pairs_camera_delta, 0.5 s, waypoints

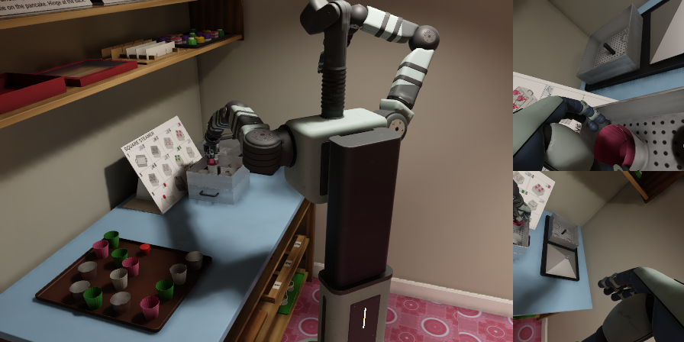R 258 -356 1595, 3 91 40, -41 -36 84, 81, tips 13 -10 103, 18 89 104, 3 90 105, -11 90 102. L -188 -53 1905, 2 91 42, 41 38 -83, 55, tips 12 -5 105, 20 -73 106, 5 -73 106, -9 -33 55. Base. Camera 863, -3 -91 -42

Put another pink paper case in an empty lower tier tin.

R: position x=+1 y=+0 z=-1 rotation rx=+0.1 ry=+0.0 rz=+0.0 | L: position x=-12 y=+7 z=-87 rotation rx=+0.0 ry=-3.6 rz=-1.7 grip=+3 thumb thumb_x=+0 thumb_y=+1 thumb_z=+0 index index_x=+0 index_y=-2 index_z=+0 middle middle_x=+0 middle_y=-2 middle_z=+0 ring ring_x=+0 ring_y=+0 ring_z=+0 | base forward=+0 left=+0 turn_left=+0.0
